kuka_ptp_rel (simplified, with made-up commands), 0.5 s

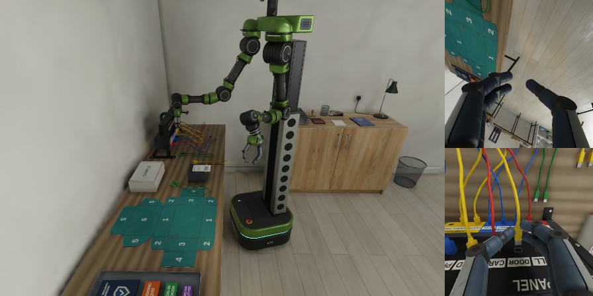R joints -1 25 68 -37 -96 -81, 625 -268 981, 7 4 -100, 16 99 5, 7, tips 0 -14 145, 12 10 146, -12 11 147. L joints 33 -23 128 -28 -111 -35, 282 428 1021, 33 34 -88, -94 6 -33, 22, tips 0 20 146, 12 -19 147, -12 -19 147. Torso joints 806. Base. Camera 703 1517 1706, -21 -86 -46, -97 24 -1

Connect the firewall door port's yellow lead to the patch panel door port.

R: PTP_REL {A1 0.32, A2 2.15, A3 -3.46, A4 0.07, A5 1.25, A6 0.52}
R: GRIP(0.0)
L: GRIP(21.8)
